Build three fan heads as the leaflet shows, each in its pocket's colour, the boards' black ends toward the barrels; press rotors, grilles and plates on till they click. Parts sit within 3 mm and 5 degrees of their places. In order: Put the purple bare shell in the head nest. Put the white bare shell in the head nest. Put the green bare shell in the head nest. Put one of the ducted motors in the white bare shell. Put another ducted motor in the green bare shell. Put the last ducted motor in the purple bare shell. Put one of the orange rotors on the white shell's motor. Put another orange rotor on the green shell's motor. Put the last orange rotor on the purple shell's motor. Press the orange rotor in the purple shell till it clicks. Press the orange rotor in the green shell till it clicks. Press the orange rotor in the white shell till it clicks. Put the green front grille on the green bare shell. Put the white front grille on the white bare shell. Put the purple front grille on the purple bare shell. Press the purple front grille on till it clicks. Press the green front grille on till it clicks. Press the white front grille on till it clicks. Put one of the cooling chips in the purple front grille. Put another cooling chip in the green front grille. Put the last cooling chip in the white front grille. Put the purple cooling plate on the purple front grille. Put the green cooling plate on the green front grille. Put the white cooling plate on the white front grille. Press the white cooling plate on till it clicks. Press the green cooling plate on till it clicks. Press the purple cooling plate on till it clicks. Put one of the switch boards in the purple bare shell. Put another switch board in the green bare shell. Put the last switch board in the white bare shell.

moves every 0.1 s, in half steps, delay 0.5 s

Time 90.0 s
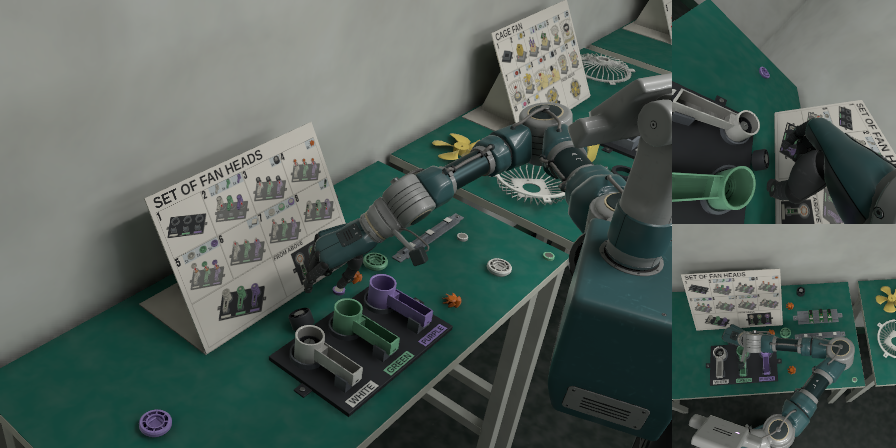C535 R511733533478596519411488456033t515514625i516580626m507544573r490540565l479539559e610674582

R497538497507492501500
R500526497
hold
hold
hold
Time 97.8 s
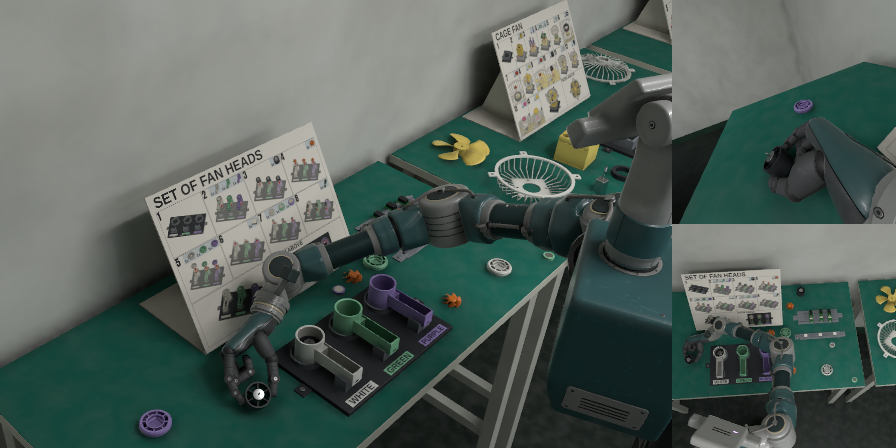C535 R484756486532559426408501461025t515519624i515573625m507545564r490543557l479541552e566704554

Rt500502500i500498500
Rt500499500i500501500
Rt500499500i500501500
Rt500498500i500502500
Rt500498500i500502500
Rt500495500i500506500m500500502r500499501l500500501
Rt500493500i500509500m500499505r500498504
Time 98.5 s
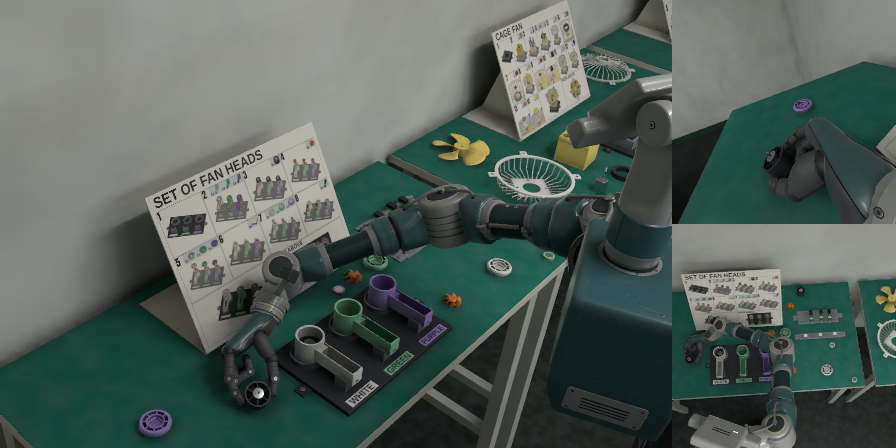C535 R484756486532559426408501461025t515519624i515573625m507545564r490543557l479541552e566705554

Rm500500506r500500504l501497503
Rm500500506r500500504l501497504
Rm500499505r500501503
Rr500500502
R501498499r500500502l500500501
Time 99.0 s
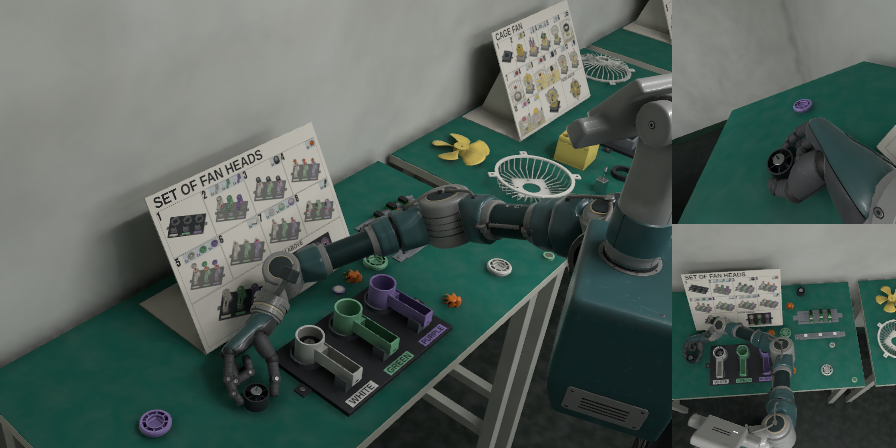C535 R484756486532559426408501461031t515515624i515577625m507545565r490542557l478541552e566705554

R501490499l500500501
R500482497r500499501
R500468497r500499501l500501501e497480508
R501460496504500501500e497470514
R503462497517500506500r500499501l500501501e498454521
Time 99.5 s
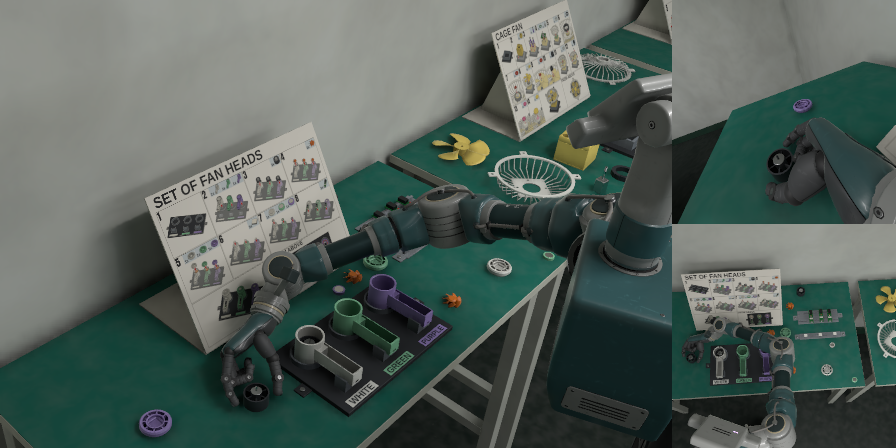C535 R484756486532559426408501461039t515509624i515584625m507543574r490542563l479538557e566705554

R504476496532502513500
R501482493545502517500
R503486492554504520500
R503486489561504521500
R504488487562504523500
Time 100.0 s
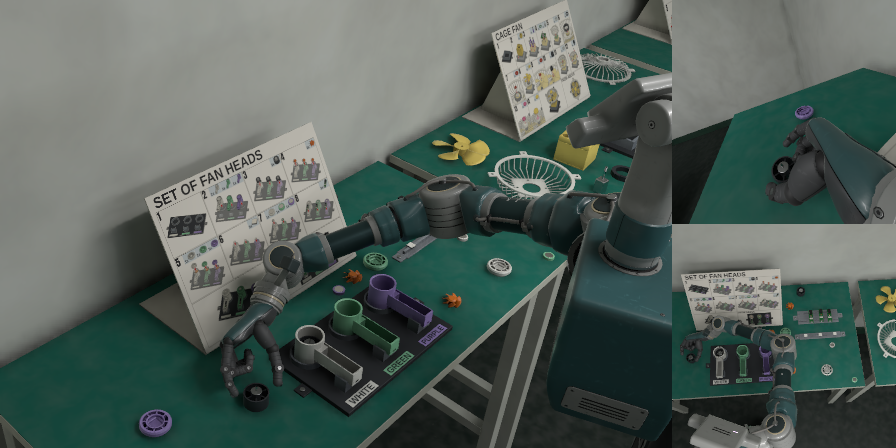C535 R484750486532561427408501461039t515509624i515584625m507543574r490541565l478539559e566701556

R506490489555502521500e455364455
R506494492549502519500e466398452
R504496496542502517500e476444462
R503496497534502514500
R503498497524502510500
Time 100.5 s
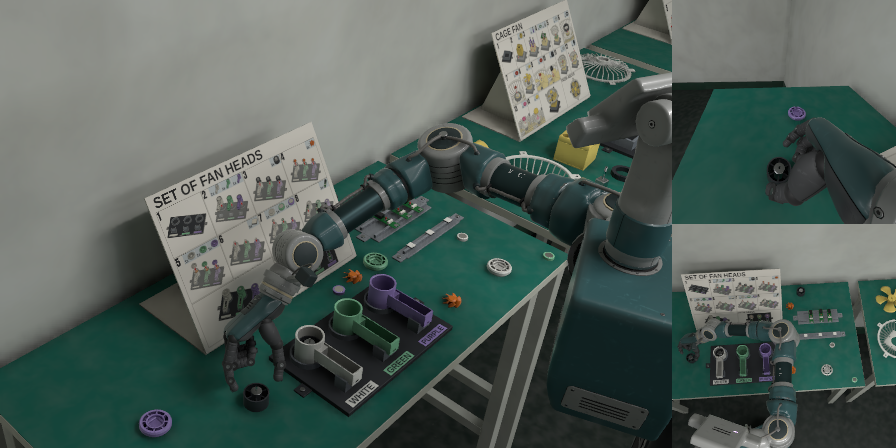C535 R484747487517590460407502464039t515509624i515584625m507543574r490540566l478539559e562678560

R501498496518502507500
hold
hold
hold
R501492496
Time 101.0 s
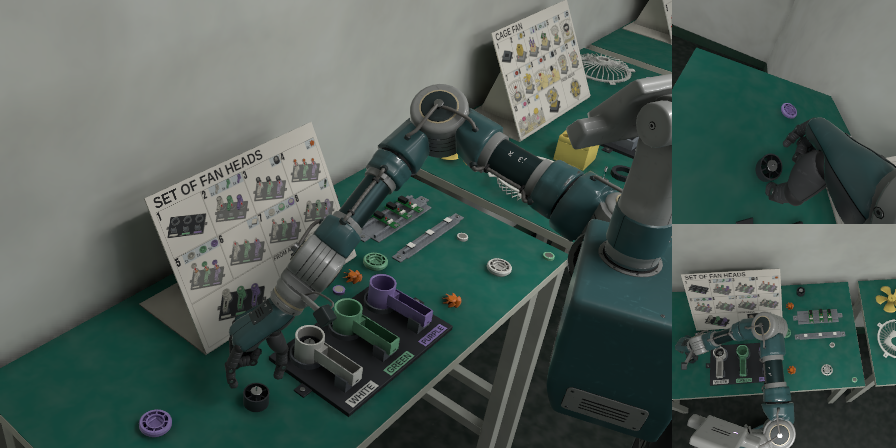C535 R484746487502600496406501466039t515509624i515584625m507543574r490540566l478539559e555655551

R501486496
R501486496
hold
hold
R501500499
hold
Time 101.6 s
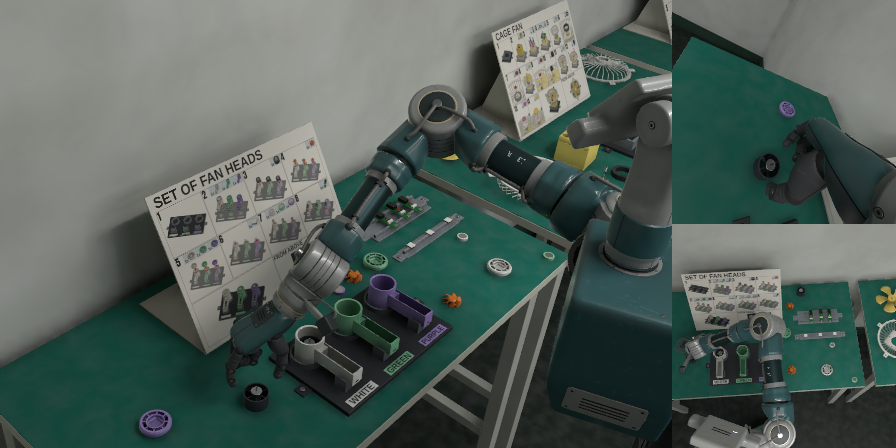C535 R484745487500600502406501467039t515509624i515584625m507543574r490540566l478539559e554654549

Rt500498500i500504500
Rt500491501i500511501
Rt500484500i500516500
Rt500483499i500516498
Rt500488498
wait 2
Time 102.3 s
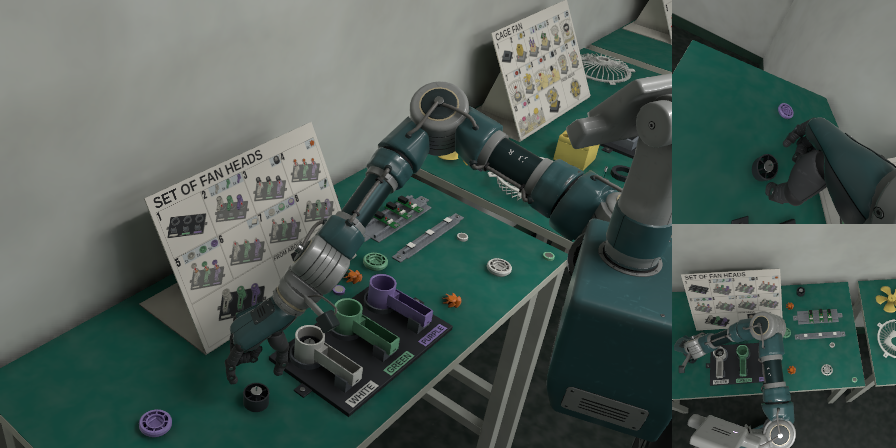C535 R484743487500600502406501467040t515509624i515585625m507543574r490540566l478539559e554653549

hold
R501504499t500503501i500497501
R500508497t500508501i500492501
R500512497t500511501i500488501
R501512496t500512500i500491500
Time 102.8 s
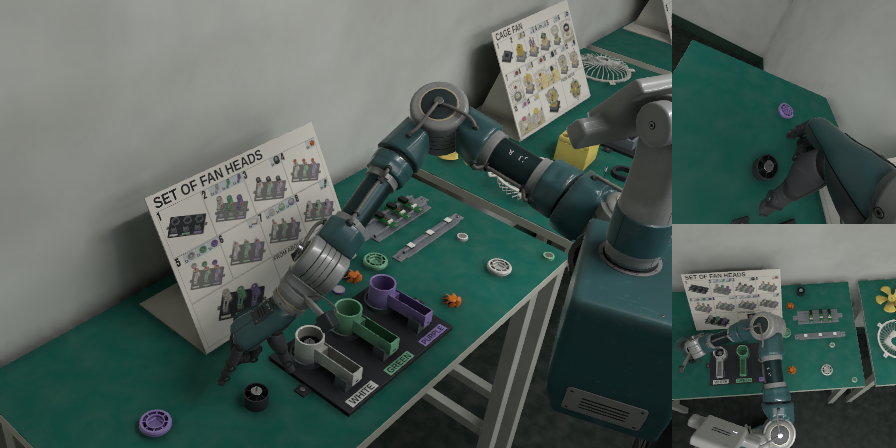C535 R484743487500600502406501467070t515489623i515604624m507543574r490540566l478539559e554653549

Rt500510497i500495498
Rt500510490i500493489
R501498499t500512483i500489483
Ri501490485
Rt501510492i502491492
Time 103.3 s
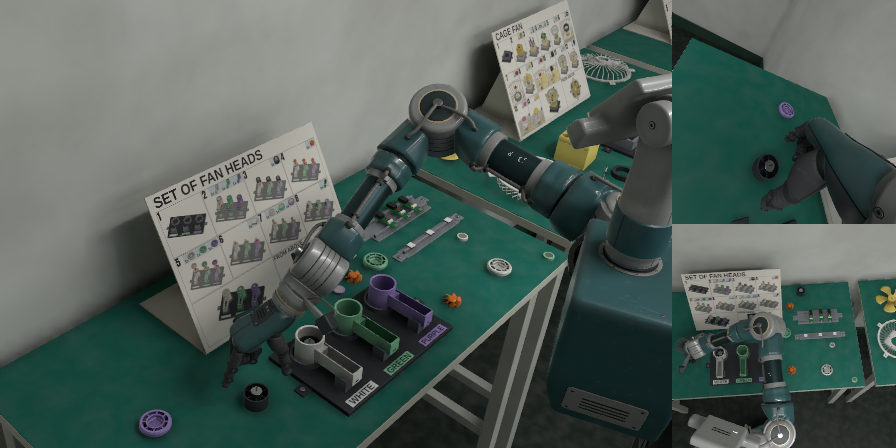C535 R484745487500600502406501467058t515496625i515595627m507543574r490540566l478539559e553655549

Rt501511497i501490497
Rt500503499i500499499
Rt500498500i500499500
R500506497t501500500i500497500
R501514496t501502500
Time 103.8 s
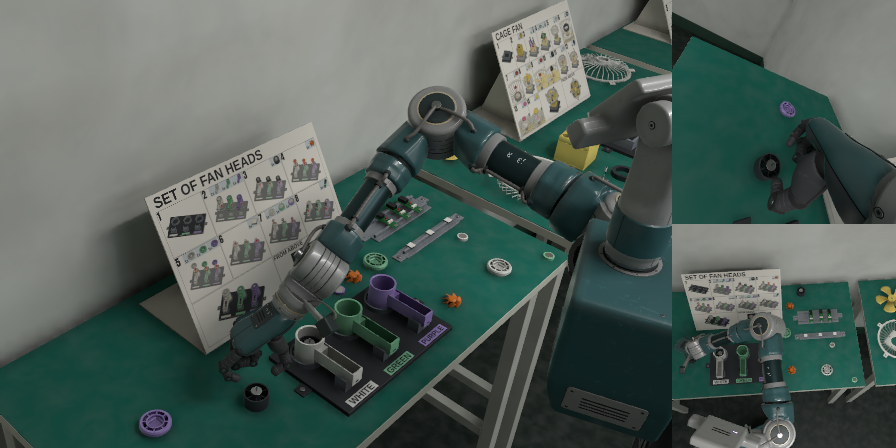C535 R484746487500600502406501467031t516515609i516578610m507543574r490540566l478539559e553655549

R503524497t500504500
R501530499t499502499i500498499e494520497
R501532499t500506498i501494498m500500498r500500498l501500499e493522496
R500526497t500502500i500500501m499500500r500500501l501500501e496520499
R501520499t500502500i500498500r500501500l501500500e499518501
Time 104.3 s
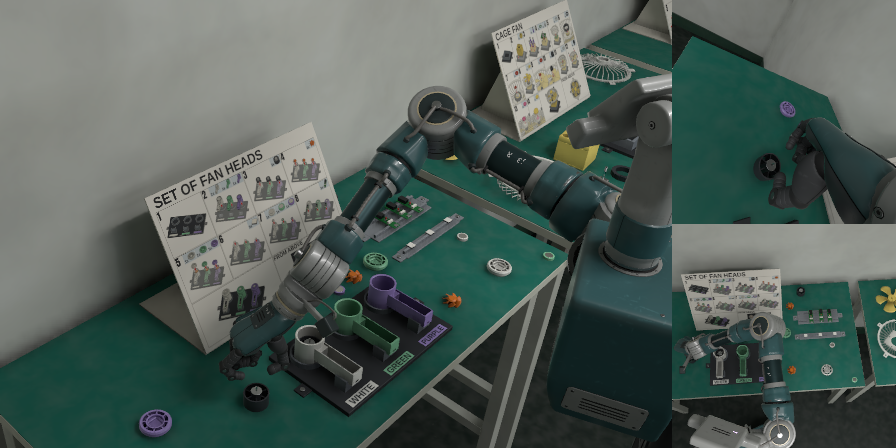C535 R484746487500600502406501467021t517520607i517571608m507543574r490540566l478539559e553656549

R501514499t500499501i499503501r500500501l500500501e497510497
R501508499
hold
hold
Rt501504500i501496500
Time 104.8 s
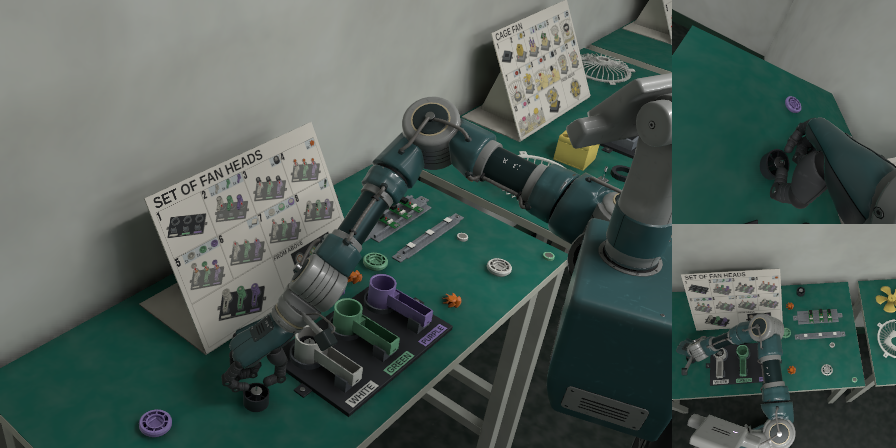C535 R484753487500600501406501467012t517527605i518565607m506543573r490540565l479539559e552661549

Rt501505500
Ri501495500
Ri500495500
Rt500497500i500495500
Ri500495500
Ri501495500
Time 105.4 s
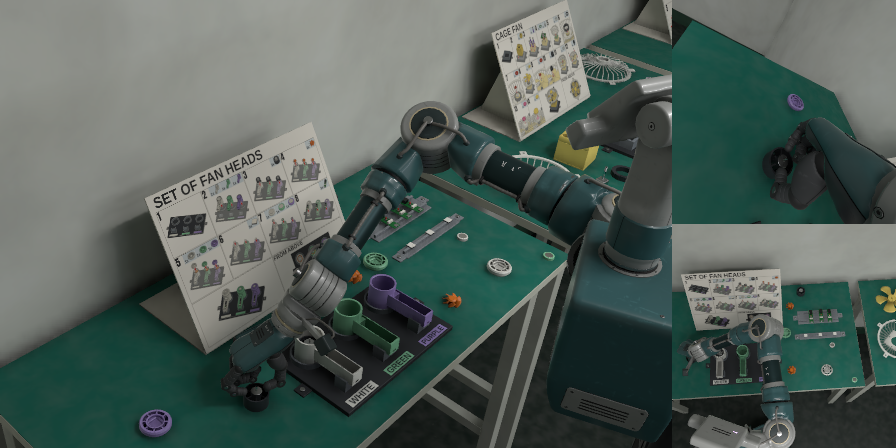C535 R484755487500600502406501467014t517526606i517568608m506543574r490540566l479539560e552662549

Rt500502499i500499499r500500499l500500499
Rt500505499i500498498m501500497r500500497l500500497
Rt500506499i500498498l501500497
R500498497t500504499m500500497r500500497
R500492497m500500497r500500497l501501498
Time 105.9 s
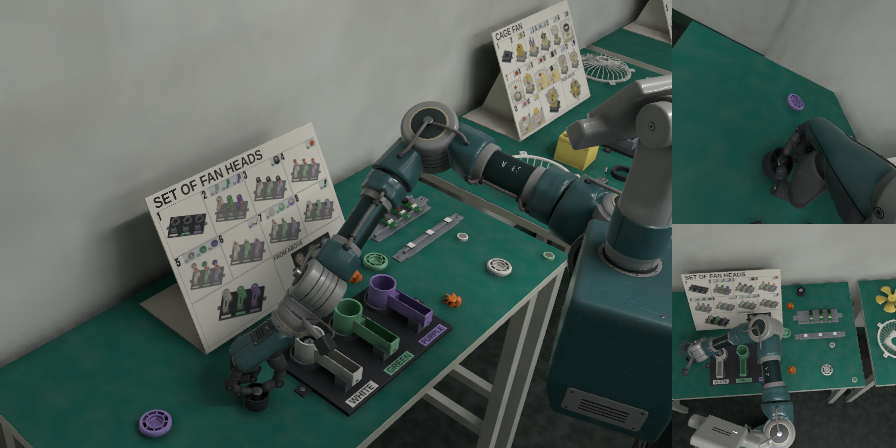C535 R484755487500600502406501467008t518528606i518560608m506543574r490540566l479539560e552662549

R503482497m500500497r500500497l500500498
R504470499i501496498m500500497r500500497l500500498
R504462501m500500497l500501498
R507454504
R513446513500502500500m500501498r500501498l500501499
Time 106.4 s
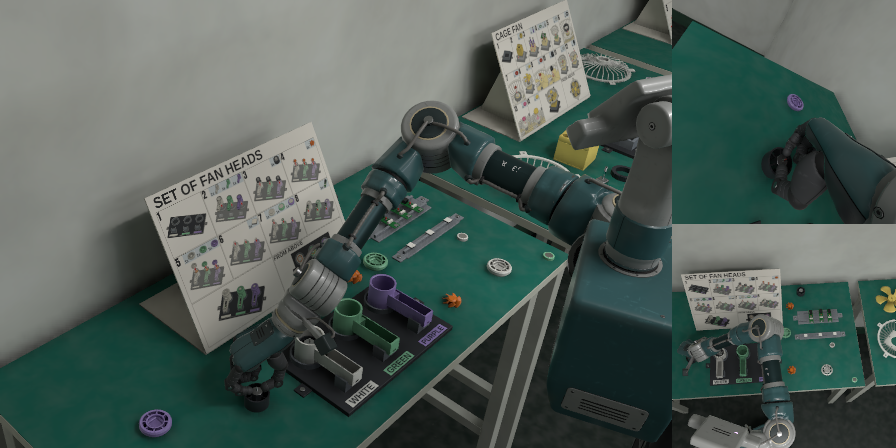C535 R484755487500600502406501467005t518531607i518559608m507543571r490540563l479539557e552662549

R524444524500504500500e530452521
R535444538500506500500
R545450551501508501500r499501499l500501499
R553458562500510500500
R560464572501512499500e582494565
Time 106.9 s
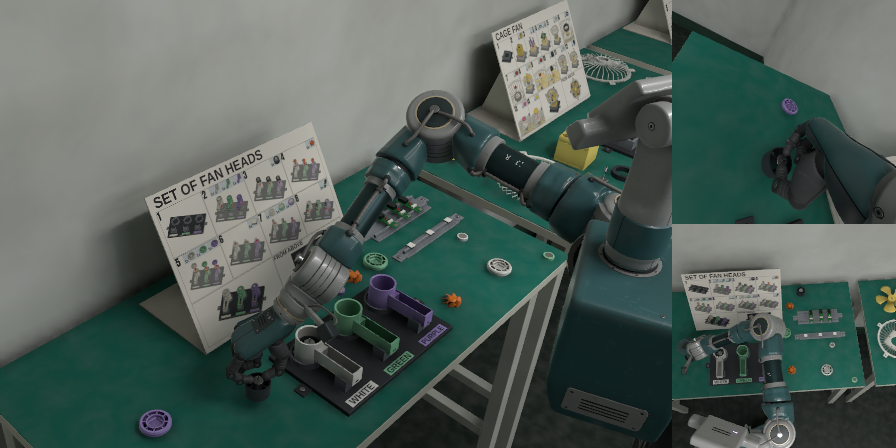C535 R484747488500600502406501467005t518531607i518560608m507543566r490540559l479540553e554656550

R563468578501512499500e592504567
R566476581501512499500e597514564
R566482581501514499500e602524560
R568488580500514500500
R566494578500512500500e607538543
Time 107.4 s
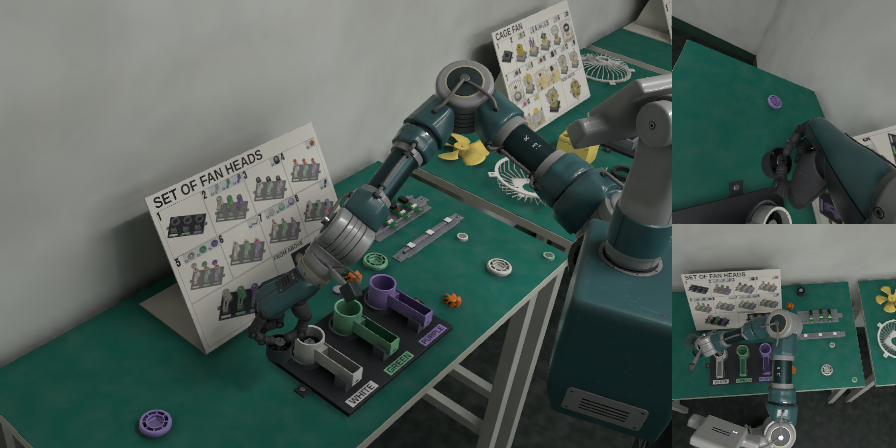C535 R492735497499600502404500472005t518531607i518560608m506544565r490541558l478541552e566647560

R560506572501512499500e603540536
R548518560501510499500
R534532540501506499500
R520536523501504499500
R508532509
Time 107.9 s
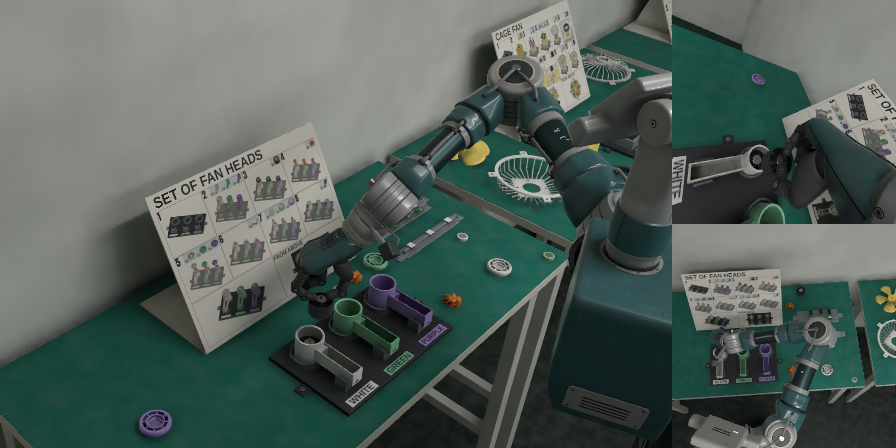C535 R511728520500600501401500484005t518531607i518560608m506544565r490542557l478542552e592651576

R504520501
hold
hold
R500498497
hold
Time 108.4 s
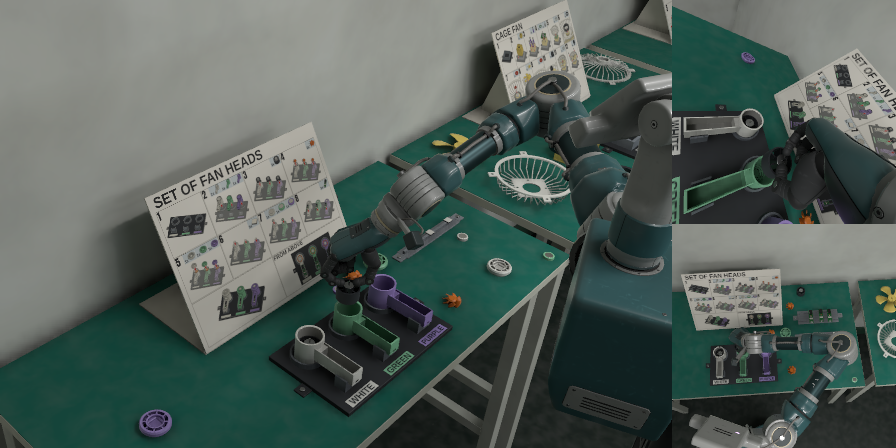C535 R522734534500600502400500492005t518531607i518560608m506544565r490542557l478542552e610659581

R500502497
R503510497
R503520497
R501530499
R501534499
R501532499
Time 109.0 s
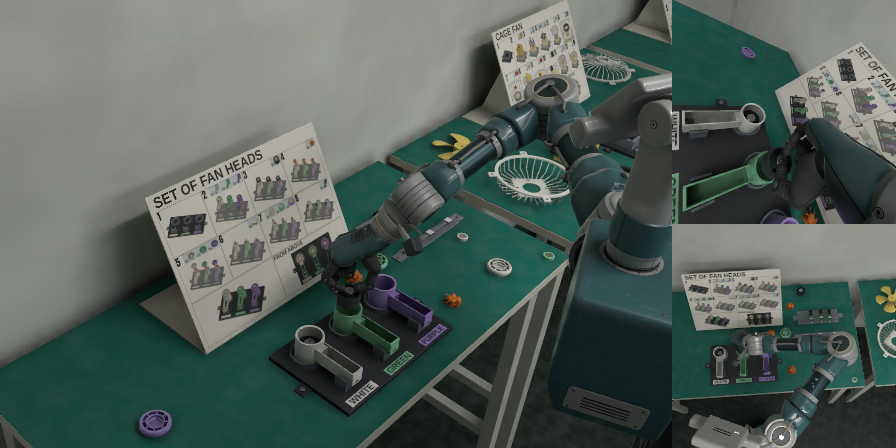C535 R522736534501600502400501492005t518531607i518560608m506544565r490542557l478542552e609660581

R501526496
R500520497
R500512497
hold
hold
